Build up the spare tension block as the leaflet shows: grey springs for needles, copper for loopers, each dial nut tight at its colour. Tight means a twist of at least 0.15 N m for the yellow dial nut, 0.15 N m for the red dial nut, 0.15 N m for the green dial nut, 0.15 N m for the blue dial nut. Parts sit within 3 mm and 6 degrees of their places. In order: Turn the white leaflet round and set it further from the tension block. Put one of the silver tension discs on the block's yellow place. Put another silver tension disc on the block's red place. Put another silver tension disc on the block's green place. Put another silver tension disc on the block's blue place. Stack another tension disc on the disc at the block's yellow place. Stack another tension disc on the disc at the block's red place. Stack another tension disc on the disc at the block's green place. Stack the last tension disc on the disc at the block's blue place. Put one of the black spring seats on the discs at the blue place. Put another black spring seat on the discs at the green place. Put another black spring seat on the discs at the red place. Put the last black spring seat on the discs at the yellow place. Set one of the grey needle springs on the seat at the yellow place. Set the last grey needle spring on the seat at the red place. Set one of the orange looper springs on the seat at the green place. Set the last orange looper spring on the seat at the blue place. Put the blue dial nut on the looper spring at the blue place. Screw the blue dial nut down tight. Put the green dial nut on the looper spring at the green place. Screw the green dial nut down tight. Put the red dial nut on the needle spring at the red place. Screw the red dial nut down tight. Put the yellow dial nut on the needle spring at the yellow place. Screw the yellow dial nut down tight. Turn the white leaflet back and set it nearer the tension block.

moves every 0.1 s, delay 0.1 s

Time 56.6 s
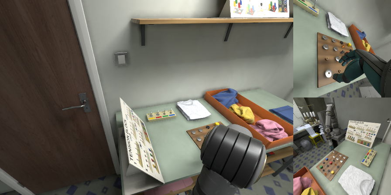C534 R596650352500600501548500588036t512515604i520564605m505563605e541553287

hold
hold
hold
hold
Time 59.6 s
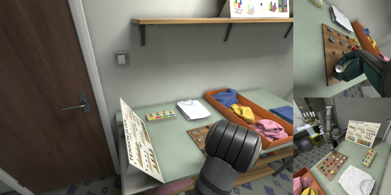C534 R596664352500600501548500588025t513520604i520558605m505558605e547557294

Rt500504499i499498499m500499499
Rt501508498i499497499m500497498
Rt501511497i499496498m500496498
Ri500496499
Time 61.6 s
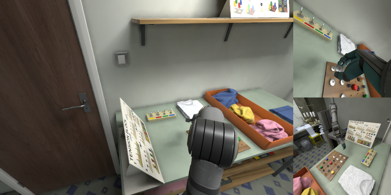C534 R572638384500600499524501597021t512522604i520555605m505556605e536556297

R445500547501490500500
R443500545501489500500
R442500543500489500500
R441500542500489500500
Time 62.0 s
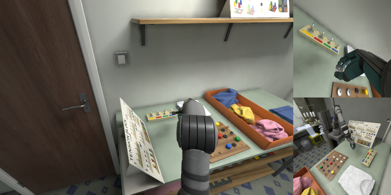C534 R555638400500600500512500599021t512522604i520555605m505556605e532561306

R440500540500489501500e479523526
R439500539501489501500e479525525
R439499538501489500500e480528525
R439499537501489500500
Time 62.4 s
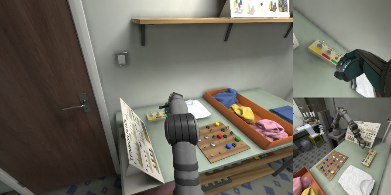C534 R535638414500600499499501600021t512522604i520555605m505556605e525568314

R442500534501491500500
R446500531501493501500
R458500524
R474500515
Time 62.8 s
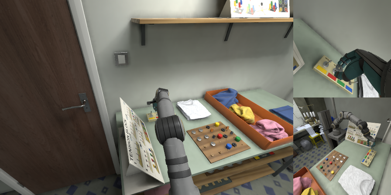C534 R516638426500600499488501599021t512522604i520555605m505556605e520579323

hold
hold
hold
hold
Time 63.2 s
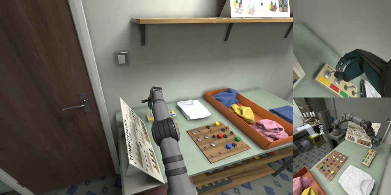C534 R510638430500600500487500599021t512522604i520555605m505556605e518584326

R501499500
hold
hold
R502499499
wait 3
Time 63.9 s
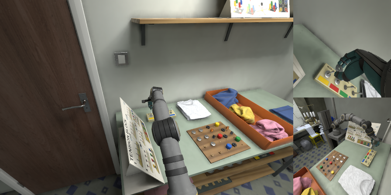C534 R510638429500600500487500599021t512522604i520555605m505556605e519583326

hold
B500496500
Rt502509498m500495498 B500484500
B501468500
B501454500
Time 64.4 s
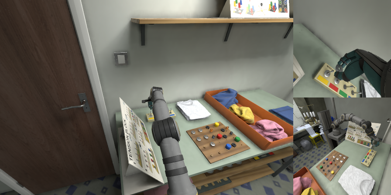C534 R510638429500600500487500599021t512522604i520555605m505556605e521583326

B501448500
B501449500
B500458500
B500472500
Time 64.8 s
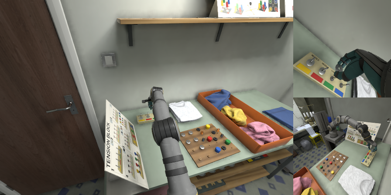C534 R510638429499600500487500599021t514522604i520555605m505556605e518583326

hold
hold
R497499500500500499500
R500499500
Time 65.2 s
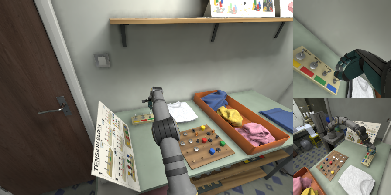C534 R510638429499600500487500599021t514522604i520555605m505556605e518584325

Rt499509498
hold
hold
R499508500
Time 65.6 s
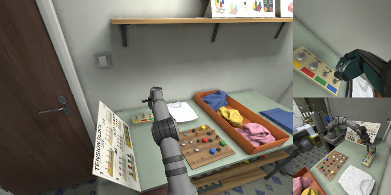C534 R510638429500600500487500599021t513522604i520555605m505556605e518584326

R498516500
R498521500
R499519500
R499512500
